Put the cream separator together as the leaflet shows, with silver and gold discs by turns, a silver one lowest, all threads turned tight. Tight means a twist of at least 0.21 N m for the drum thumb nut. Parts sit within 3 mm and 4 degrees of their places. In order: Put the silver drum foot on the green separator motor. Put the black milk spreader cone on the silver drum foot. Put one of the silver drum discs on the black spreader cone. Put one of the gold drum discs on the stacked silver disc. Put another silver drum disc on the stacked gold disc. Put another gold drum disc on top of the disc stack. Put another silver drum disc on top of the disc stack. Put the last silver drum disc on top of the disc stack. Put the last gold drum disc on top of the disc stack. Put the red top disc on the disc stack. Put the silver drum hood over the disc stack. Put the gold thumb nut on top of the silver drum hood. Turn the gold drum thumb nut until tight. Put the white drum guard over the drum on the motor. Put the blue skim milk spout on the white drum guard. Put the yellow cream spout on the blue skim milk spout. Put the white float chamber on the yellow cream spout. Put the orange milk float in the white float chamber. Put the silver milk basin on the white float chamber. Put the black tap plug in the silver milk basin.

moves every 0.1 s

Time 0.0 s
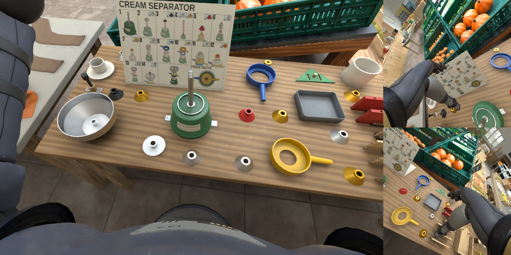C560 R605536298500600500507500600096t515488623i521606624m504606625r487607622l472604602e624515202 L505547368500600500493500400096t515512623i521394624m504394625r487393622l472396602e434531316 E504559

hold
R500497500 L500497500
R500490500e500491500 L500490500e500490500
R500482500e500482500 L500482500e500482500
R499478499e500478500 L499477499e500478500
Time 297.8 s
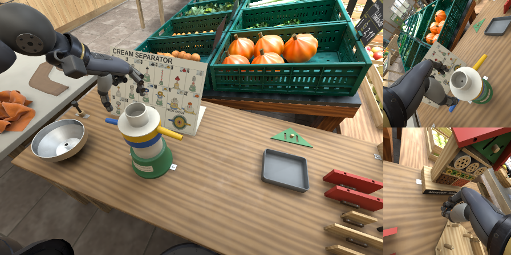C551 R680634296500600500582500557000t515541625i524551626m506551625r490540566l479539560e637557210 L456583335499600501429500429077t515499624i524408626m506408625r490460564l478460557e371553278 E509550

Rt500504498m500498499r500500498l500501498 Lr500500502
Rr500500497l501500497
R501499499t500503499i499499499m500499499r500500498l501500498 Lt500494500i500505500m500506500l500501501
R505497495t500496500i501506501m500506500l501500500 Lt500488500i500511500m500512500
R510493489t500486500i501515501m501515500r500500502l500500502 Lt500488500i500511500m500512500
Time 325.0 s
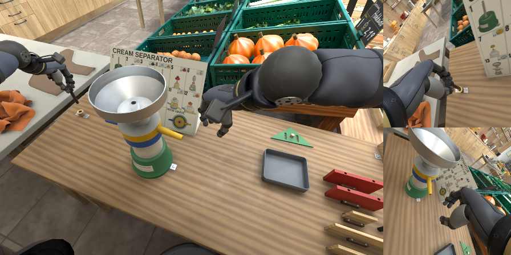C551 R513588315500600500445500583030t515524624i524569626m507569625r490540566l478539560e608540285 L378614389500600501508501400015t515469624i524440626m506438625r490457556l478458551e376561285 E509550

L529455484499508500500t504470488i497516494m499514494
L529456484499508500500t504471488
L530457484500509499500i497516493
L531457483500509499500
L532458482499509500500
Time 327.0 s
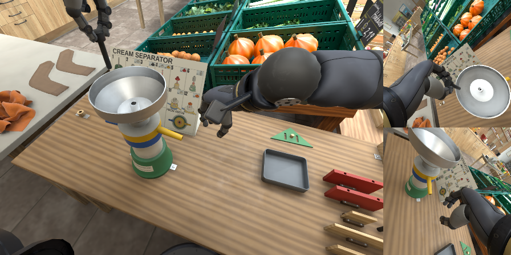C551 R513588315500600500445500583030t515524624i524569626m507569625r490540566l478539560e607541285 L453545340500600500464500407014t514468624i523440625m505438625r490457556l478458551e381539290 E509550

L527528478
L516535487
L507531494
L502520498t502479492i499513495m501510495r499499500
L500509500t501480493i499512496
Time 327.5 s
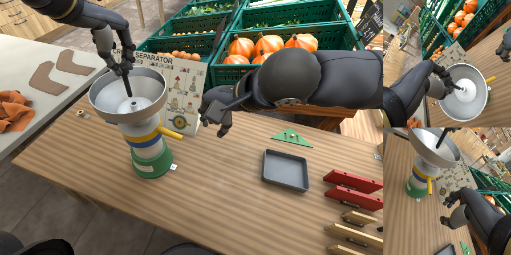C551 R513588315500600500445500583030t515524624i524569626m507569625r490540566l478539560e608541285 L462559333500600500464500407014t514469624i523440625m505438625r490457556l478458551e381542290 E509550

hold
Lt502479493m500510496
hold
hold
hold
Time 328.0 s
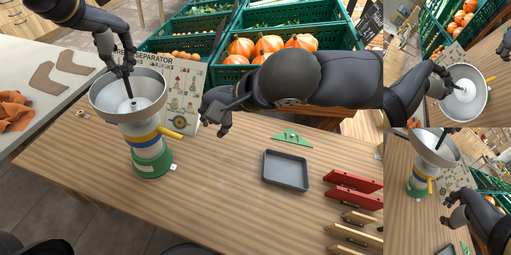C551 R513588315500600500445500583030t515524624i524569626m507569625r490540566l478539560e608541285 L462560333500600500464500407015t513469624i524441625m507438625r489457556l478458551e381543290 E509550

L500503497502500498500
L501506495503500497500
L500507495503500498500
L500507498t504479493
hold
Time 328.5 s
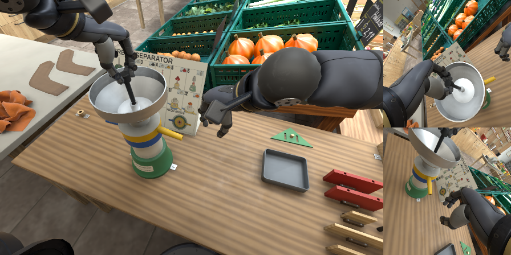C551 R513588315500600500445500583030t515524624i524569626m507569625r490540566l478539560e608541285 L462563332503600503464504407015t514469624i524441625m507438625r489457556l478458551e379545288 E509550

hold
hold
L500500499
hold
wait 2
L499501500
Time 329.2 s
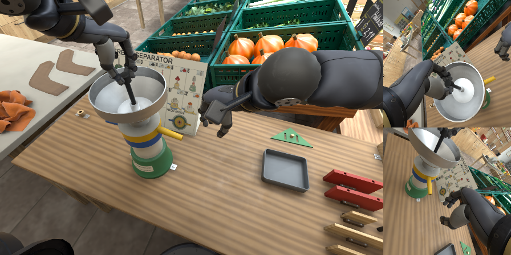C551 R513588315500600500445500583030t515524624i524569626m507569625r490540566l478539560e608541285 L462563332503600503464504407015t514469624i524441625m507438625r489457556l478458551e378545287 E509550

L499503500
L500504500t504479493
L500506500
L500508500
L500509499
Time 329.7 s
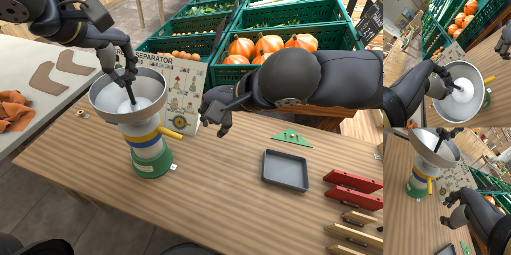C551 R513588315500600500445500583030t515524624i524569626m507569625r490540566l478539560e608541285 L462565332503600504464505407015t514469624i524441625m507438625r489457556l478458551e378546287 E509550

L500511499t505476491i497513495m499511495
R500500501 L499511501t505473489i497515494m499513494
L499510501t505470488i497516494m499514494
hold
hold
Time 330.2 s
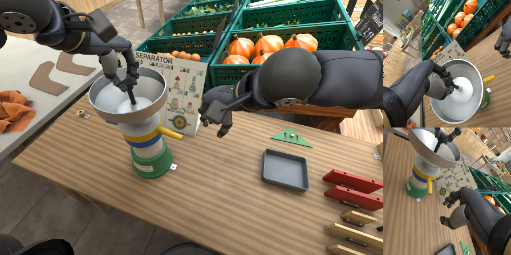C551 R513588315499600500445500583030t515524624i524569626m507569625r490540566l478539560e608541286 L462568332503600504464505407014t515469624i525441626m507439625r489457556l478458551e377547287 E509550

hold
L499508500
L499510500
L499510500
L500509501
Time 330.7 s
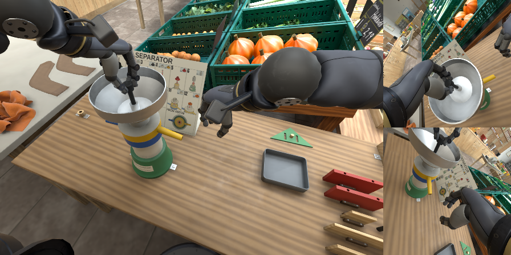C551 R513588315499600500445500583030t515524624i524569626m507569625r490540566l478539560e608541286 L462569332503600504464505407014t515469624i525441626m507438625r489457556l478458551e377548286 E509550

L500509501
hold
hold
L499506500
L499503500
L499501501
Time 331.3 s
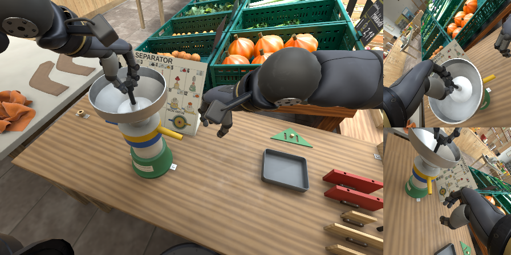C551 R513588315499600500445500583030t515524624i524569626m507569625r490540566l478539560e608541285 L462569332503600504464505407014t515469624i525441626m507438625r489457556l478458551e377548286 E509550

L500499501
L500499500
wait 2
L500499500
L500499501
hold
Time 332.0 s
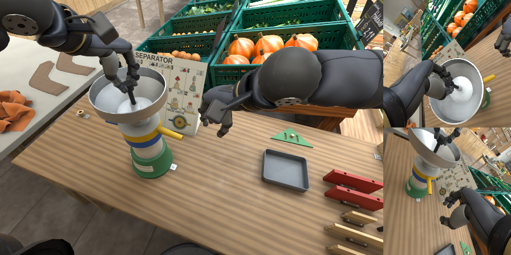C551 R513588315500600500445500583030t515524624i524569626m507569625r490540566l478539560e608541285 L462569332503600503464504407014t515469624i525441626m507439625r489457556l478458551e377548286 E509550

L500499501
hold
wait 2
L500499500
L500499501i496517493m499513494e498497498
hold
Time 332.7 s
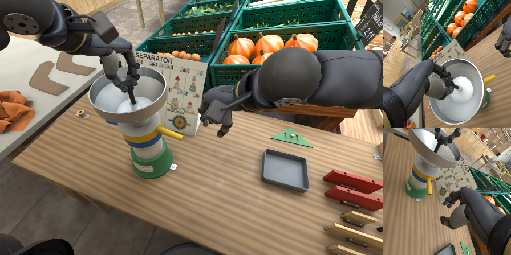C551 R513588315500600500445500583030t515524624i524569626m507569625r490540566l478539560e608541285 L462569332503600503464504407014t516469624i525441626m507439625r489457556l478458551e377547286 E509550

hold
L500499500
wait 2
Lt503477492i497513495m499510496
L500498500t501492498i499504499m500503499
Lt500501500i500499500m500499500
Lt500502500i500498500m500498500
Lt500503500i500497500m500497500
L500498499t500503500i500496500m500496500
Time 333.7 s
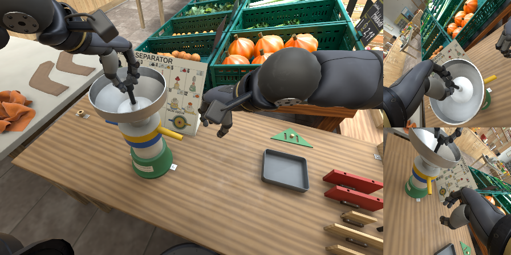C551 R513588315500600500445500583030t515524624i524569626m507569625r490540566l478539560e608541285 L462569333503600503464504407020t515472625i525438626m507436626r489457556l478458551e377547286 E509550

L500494499t500510500i500487500m500489500r500502503l501502504
L498487499t500508500m500491500r500501503l500501503
L492475496r500502506l501502506
L485465491i499498500l500501503
L474461484r500500502l500500503
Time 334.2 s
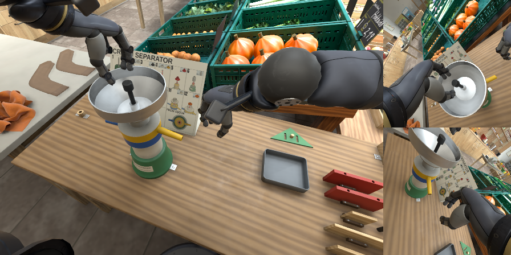C551 R513588315499600500445500583030t515524624i524569626m507569625r490540566l478539560e608541285 L458558331503600503464504407040t515481625i524426626m507426626r490459562l478461556e377544285 E509550

L466464480r500500502l501500502
L463468479l501500502
L466473481r500500502
L475481486r500500502l500500501
L485489492
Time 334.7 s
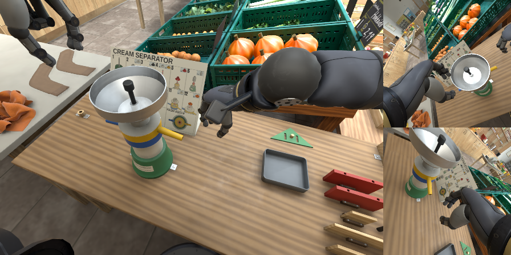C551 R513588315500600500445500583030t515524624i524569626m507569625r490540566l478539560e608541285 L441543321503600504464505407041t515481625i524426626m507426626r490459564l478461559e371544274 E509550

L494495497
Lr500501501
hold
hold
hold
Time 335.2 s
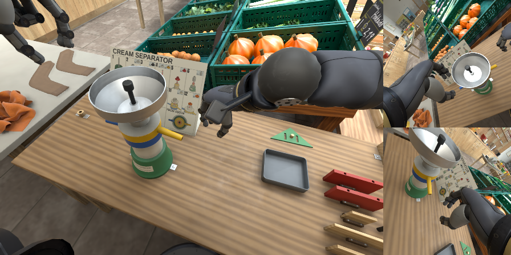C551 R513588315500600500445500584030t515524624i524569626m507569625r490540566l478539560e608541285 L439541320503600503464504407041t515481625i524426626m507426626r490460566l478461559e370544273 E509550

hold
hold
hold
hold
hold
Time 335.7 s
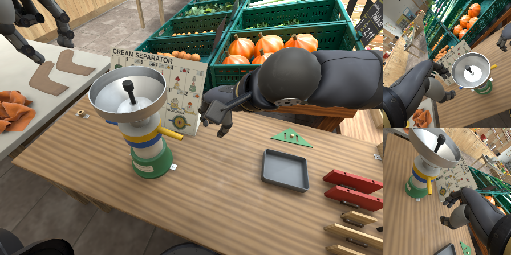C551 R513588315500600500445500583030t515524624i524569626m507569625r490540566l478539560e608541285 L440541320503600503464504407041t515481625i524426626m507426626r490460566l478461559e370544273 E509550

done
